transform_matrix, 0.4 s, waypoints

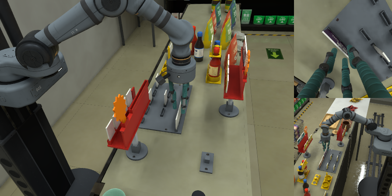R 639 144 69, -1 0 -100, -100 -1 1, 32. Base. Camera 763 -552 649, -28 75 -60, 95 29 -9
matrix: 0.011 -1.000 -0.006 0.639 -1.000 -0.011 -0.001 0.144 0.001 0.006 -1.000 0.069; gripper: 0.032
base: 0.000 0.000 0.000

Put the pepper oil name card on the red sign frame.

matrix: 0.010 -1.000 -0.004 0.639 -1.000 -0.010 0.000 0.143 0.000 0.004 -1.000 0.050
